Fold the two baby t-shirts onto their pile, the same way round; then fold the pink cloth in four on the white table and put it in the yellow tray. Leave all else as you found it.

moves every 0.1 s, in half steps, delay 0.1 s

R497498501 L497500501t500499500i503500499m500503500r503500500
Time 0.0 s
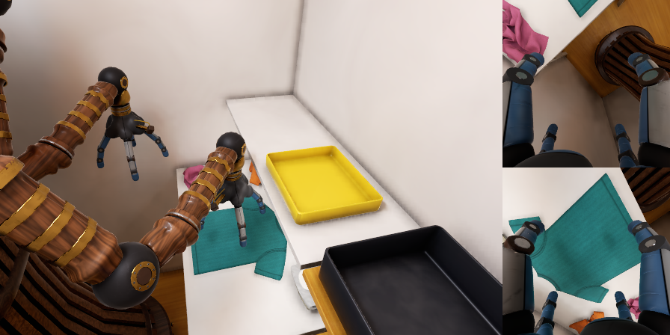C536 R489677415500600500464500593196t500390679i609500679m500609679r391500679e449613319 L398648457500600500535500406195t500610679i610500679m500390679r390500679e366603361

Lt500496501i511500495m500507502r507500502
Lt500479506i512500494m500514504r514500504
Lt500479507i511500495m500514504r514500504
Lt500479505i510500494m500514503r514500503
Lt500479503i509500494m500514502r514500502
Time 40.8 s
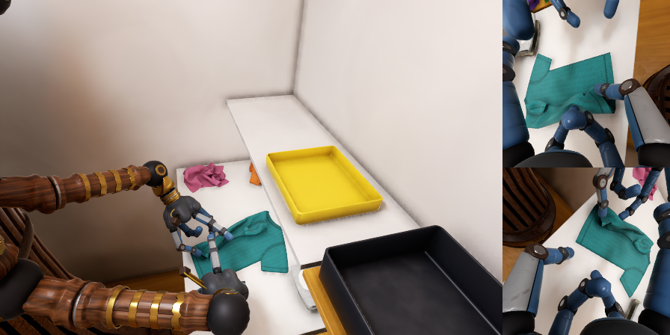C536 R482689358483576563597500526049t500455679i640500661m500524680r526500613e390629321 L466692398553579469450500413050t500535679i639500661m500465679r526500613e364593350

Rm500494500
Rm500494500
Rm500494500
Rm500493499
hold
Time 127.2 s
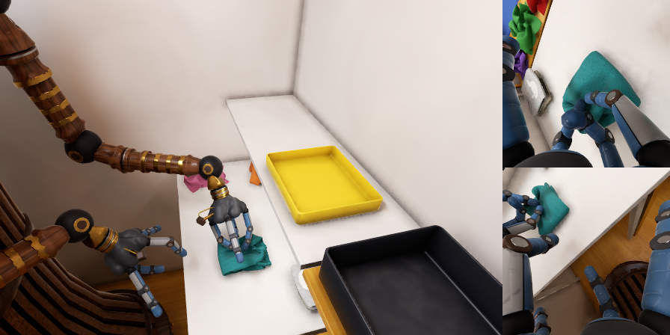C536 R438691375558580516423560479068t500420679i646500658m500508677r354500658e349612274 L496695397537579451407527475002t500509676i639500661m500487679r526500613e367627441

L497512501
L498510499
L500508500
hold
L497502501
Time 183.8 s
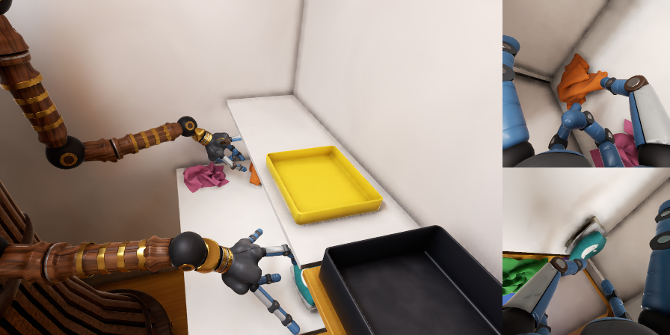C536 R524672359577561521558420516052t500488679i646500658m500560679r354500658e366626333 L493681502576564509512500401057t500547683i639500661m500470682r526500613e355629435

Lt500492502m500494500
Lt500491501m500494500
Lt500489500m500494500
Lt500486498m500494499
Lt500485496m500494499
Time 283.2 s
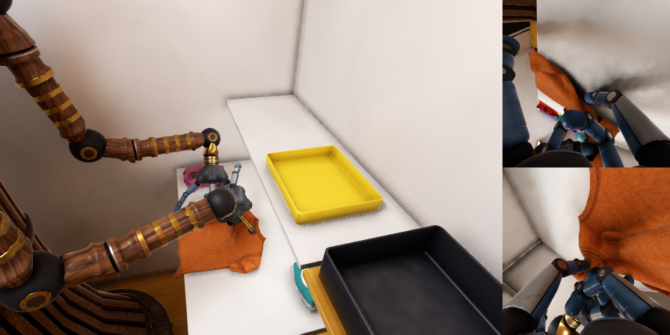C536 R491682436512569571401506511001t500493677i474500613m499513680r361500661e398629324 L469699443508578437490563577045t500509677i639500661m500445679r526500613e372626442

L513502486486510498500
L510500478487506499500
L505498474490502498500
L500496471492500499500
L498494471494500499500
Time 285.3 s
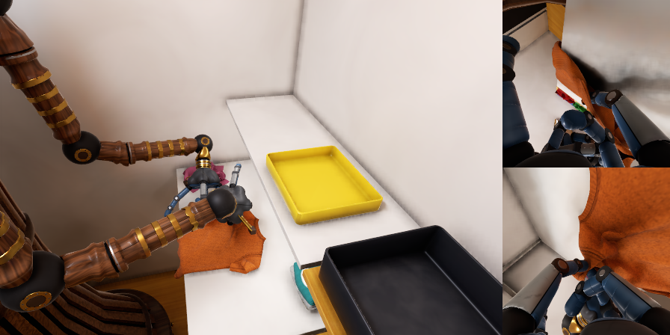C536 R491682436512569571401506511001t500492677i474500613m499513680r361500661e398629324 L461695434511562422492579561045t500509677i639500661m500445679r526500613e364627439

L479496502500496500500
L479496502
L482496501500496500500
L487498499
L490498498
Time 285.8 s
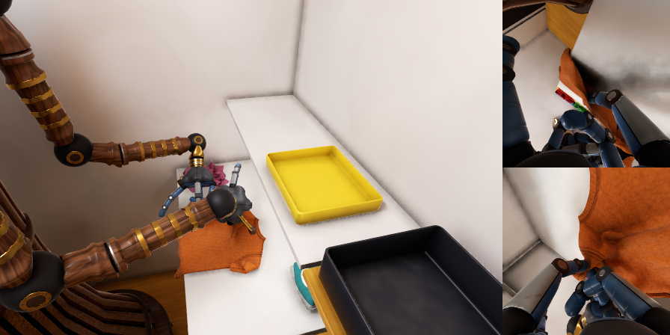C536 R491682436512569571401506511001t500492677i474500613m499513680r361500661e398629324 L457694434513562422490579561045t500509677i639500661m500445679r526500613e359628437

hold
L498498499
hold
hold
Lt500494498m500508501
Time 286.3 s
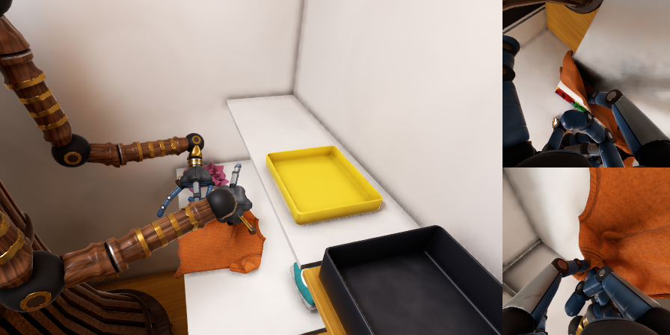C536 R491682436512569571401506511001t500492677i474500613m499513680r361500661e399629324 L456694434514562422490579561045t500509677i639500661m500445679r526500613e358628437

Lm500505502
Lt500495498m500505502
Lm500505502
Lm500505502
Lm500506501
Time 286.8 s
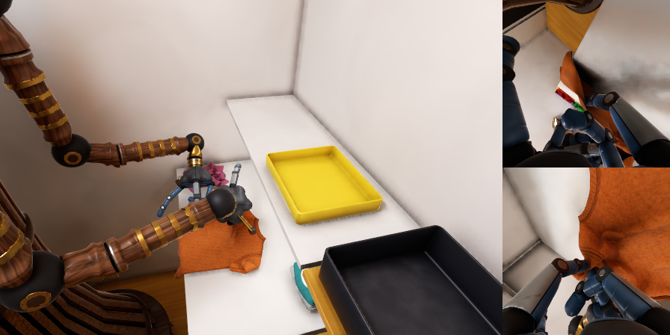C536 R491682436512569571401506511001t500492677i474500613m499513680r361500661e398629324 L456694434514562422490579561031t500503675i639500661m500453682r526500613e358628437

Lm500506501
Lm500506501
Lm500506501
Lm500506501
Lm500506501
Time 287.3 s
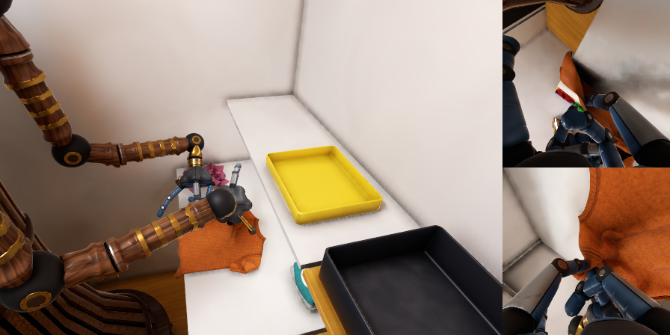C536 R491682436512569571401506511001t500492677i474500613m499513680r361500661e398629324 L456694434514562422490579561022t500503675i639500661m500462684r526500613e358628437

Lm500506501
Lm500507500
Lm500509499
Lm500510498
Lm500510497
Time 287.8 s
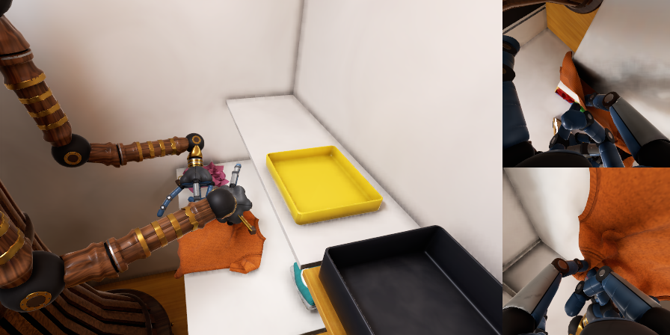C536 R491682436512569571401506511001t500492677i474500613m499513680r361500661e398629324 L456694434514562422490579561011t500503675i639500661m500473684r526500613e358628437

Lm500511496
Lm500511496
Lm500510497
Lm500509497
Lm500510496
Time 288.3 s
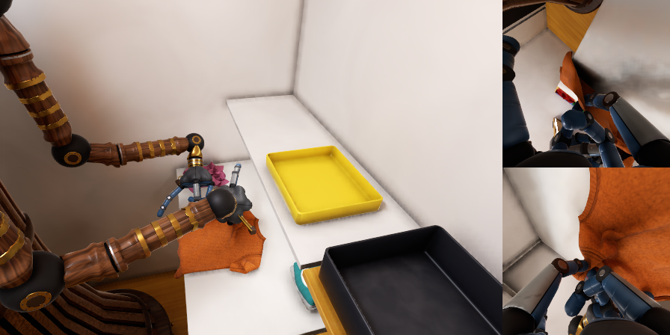C536 R491682436512569571401506511001t500492677i474500613m499513680r361500661e398629324 L456694434514562422490579561000t500504675i639500661m500485681r526500613e358628437

Lm500510495
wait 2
L498498499502498501500
L498494499504498500500
R499500497 L497492497510498498500
R499502497 L497490497514496498500
R499502497 L495488496518494499500
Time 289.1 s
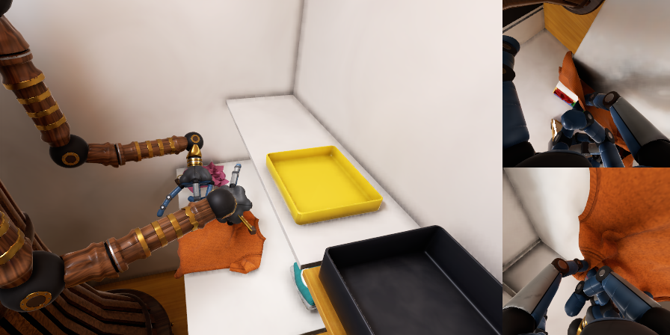C536 R492682436512569571401506511001t500492677i474500613m499513680r361500661e399629324 L456693434515566426489576565000t500505675i639500661m500486680r526500613e355629435

R499502497 L496486494522494499500
R500504496 L497486492525494498500
R500504496 L499486493525496498500
R498504495 L499488493525496498500
R498504495 L500490491525496498500
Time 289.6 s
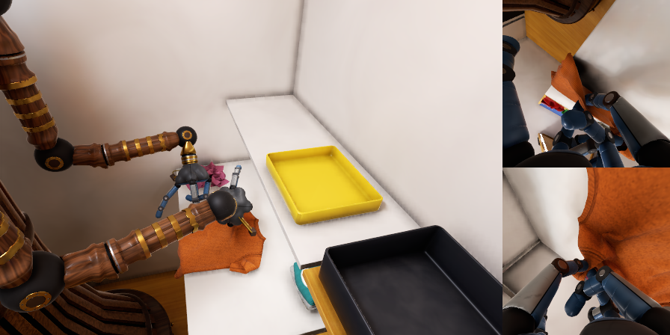C536 R492684435512569571401506511001t500492677i474500613m499513680r361500661e398629324 L456690434519580443486560579000t500505676i639500661m500486680r526500613e346629431

R501504494 L498494490524496500500
R501504494 L498494490524496500500
R501504494 L499496488525496498500
R501506494 L499498487525496498500
R501506492502500501500 L499498487526496501500
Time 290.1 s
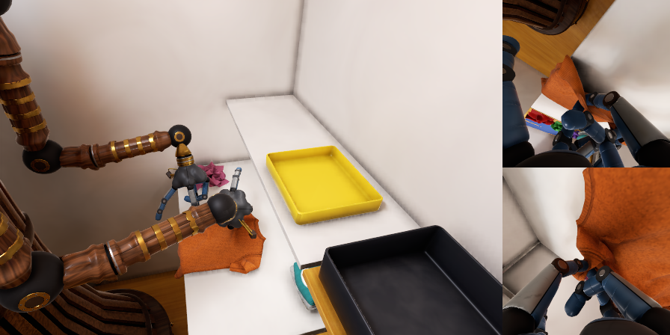C536 R492685434512569571401506511001t500492677i474500613m499513680r361500661e398629324 L456689432522590464483540590000t500505676i639500661m500486680r526500613e340629428

R502506490 L500498485526494501500
R500506489502500501500 L503498484526494501500
R500506489 L501498483526496501500
R502506490502500501500 L501498483523496502500
R503506488 L501498483525494503500
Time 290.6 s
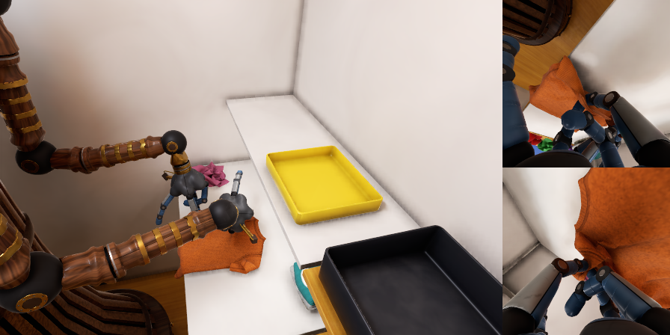C536 R493687431512568572401505511001t500492677i474500613m499513680r361500661e398629324 L456689429522596485479520596000t500505676i639500661m500486680r526500613e338629427

R503508488503500499500 L501498483525494503500
R503510488504500500500 L502500481525496503500
R503510488 L501502483524496504500
R504510486502500501500 L501506483524496504500
R504510486 L502510481526496505500
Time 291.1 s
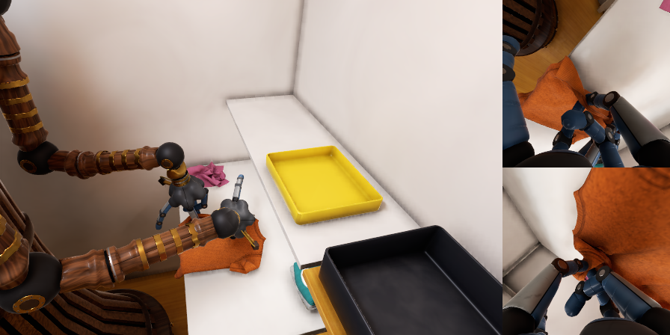C536 R494690428511566574401505511001t500492677i474500613m499513680r361500661e397629324 L457690425519598511474495596000t500505676i639500661m500486680r526500613e341629427

R504510486502498501500 L502514481526496505500
R502510486503498499500 L503514484522498505500
R501510487503500499500 L501514487518498504500
R500508491502500501500 L500508489516498503500
R501504494502500501500 L499506493512498503500
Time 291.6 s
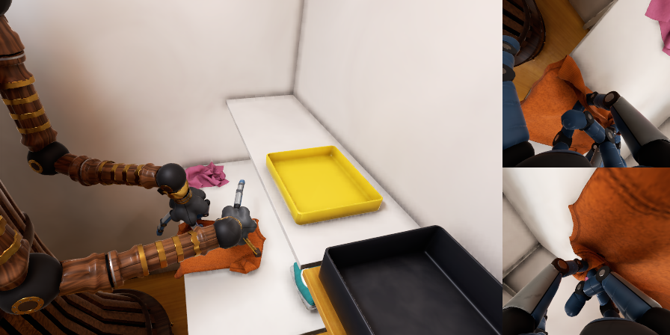C536 R495693425510565575401504510001t500492677i474500613m499513680r361500661e397629323 L458694422514594531472474592000t500505676i639500661m500486680r526500613e348629427

R502502496 L500504496
L499500497502500501500
hold
hold
hold
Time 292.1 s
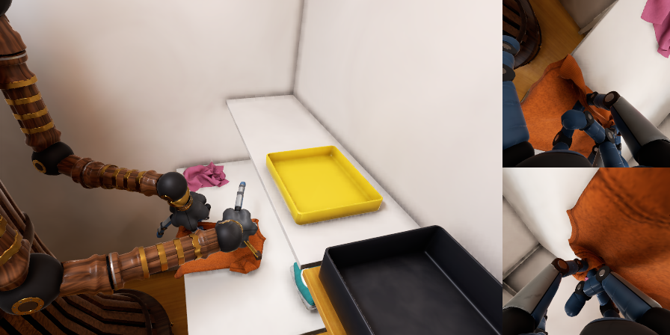C536 R496694424510564576401504510001t500492677i474500613m499513680r361500661e398629323 L458694421513593535472469591000t500505676i639500661m500486680r526500613e350629427

hold
R497498501
L496500500
hold
R497500501
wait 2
Rt500490503m501506501
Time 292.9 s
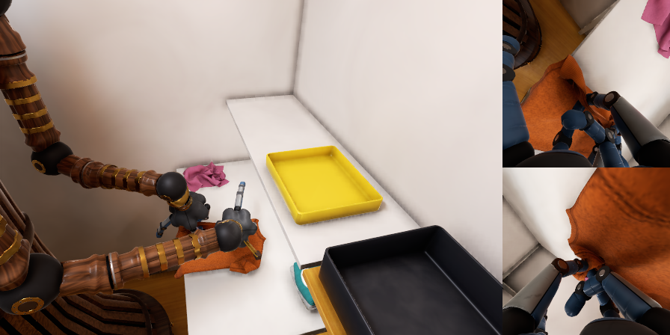C536 R495694424510564576401504510001t500492677i474500613m499513680r361500661e398629323 L458694421513593535472469591000t500505676i639500661m500486680r526500613e349629427

hold
Rt500490502
Rt500490502m500506501
Rt500490502m500506501
Rt500490501m500506500
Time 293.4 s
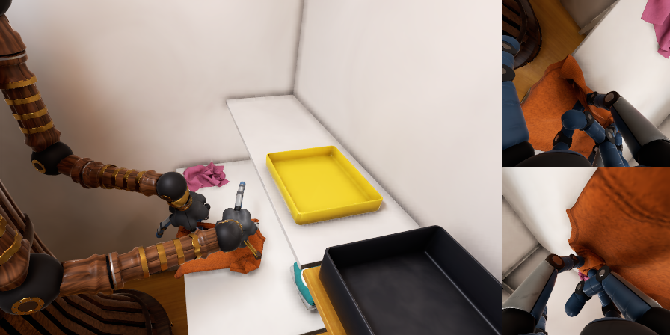C536 R496694424510564576401504510020t500480680i474500613m500519681r361500661e398629323 L458694421513593535472469591000t500505676i639500661m500486680r526500613e349629427

Rt500490501m500506500
Rt500490501m500506500
Rt500490500m500506500
Rt500490500m500506500
Rt500490500m500506500
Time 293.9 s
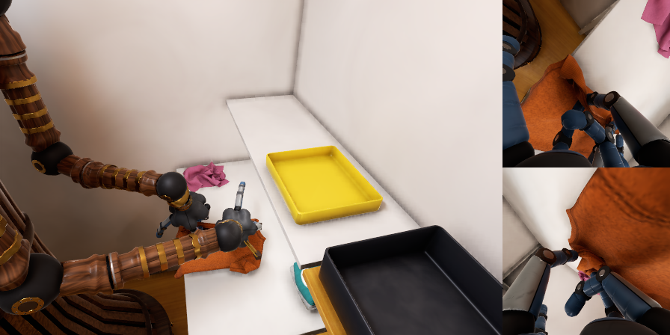C536 R496694424510564576401504510047t500462682i474500613m500529681r361500661e398629323 L458694421513593535472469591000t500505676i639500661m500486680r526500613e349629427

Rt500496498m500506499
Rt500501497m500506500
Rm500506500
Rm500506499
Rm500506499
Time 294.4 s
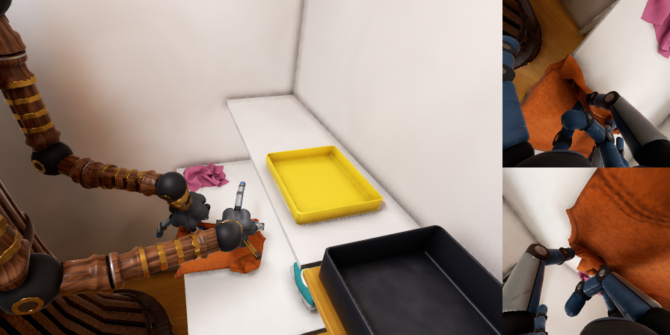C536 R496694424510564576401504510060t500458679i474500613m500538681r361500661e398629323 L458694421513593535472469591000t500505676i639500661m500486680r526500613e349629427

Rm500504499
R498498499m500502499
R498498495
R501498487
R505500480
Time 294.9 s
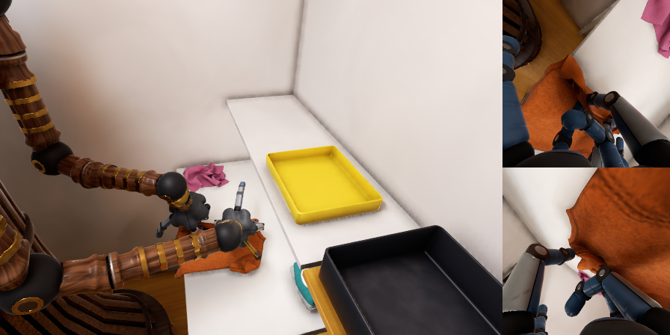C536 R496694424510564576401504510064t500458679i474500613m500542679r361500661e397629323 L458694421513593535472469591000t500505676i639500661m500486680r526500613e349629427

R505500474
R506500468
R506498461
R505496460
R505494460498500499500
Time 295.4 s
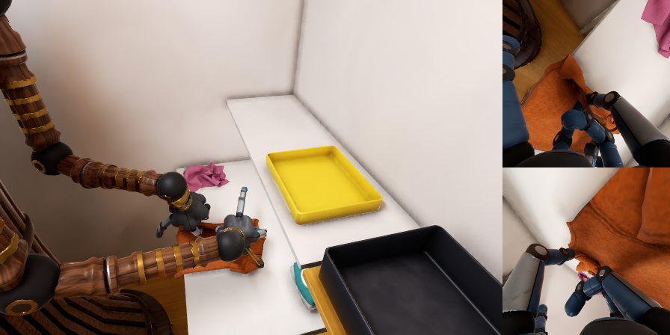C536 R498694415510564576401504510064t500458679i474500613m500542679r361500661e395629323 L458694421513593535472469591000t500505676i639500661m500486680r526500613e349629427

R503490460496500498500
R502486461495502498500
R499482462495502498500
R499482464495502498500
R499480462495502498500
